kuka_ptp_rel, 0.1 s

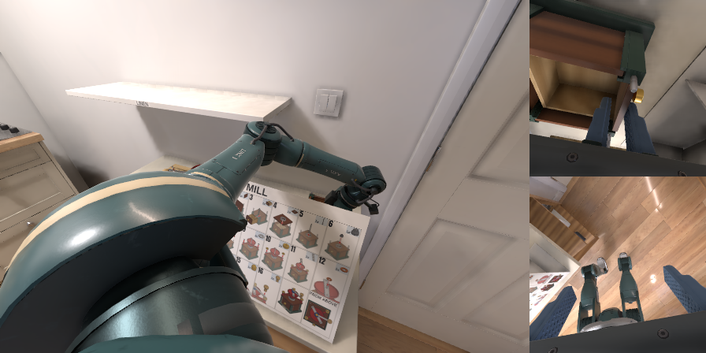R joints 136 36 -104 99 -52 98 -119, 391 -143 418, 0 0 -100, 0 -100 0, 110. L joints 87 43 -108 81 -96 95 -17, 473 343 81, -25 37 -90, -83 -56 0, 18. Torso joints 411. Base. Head 57 34. Camera 77 74 557, 45 69 -56, 84 -54 0

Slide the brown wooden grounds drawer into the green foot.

L: GRIP(18.2)
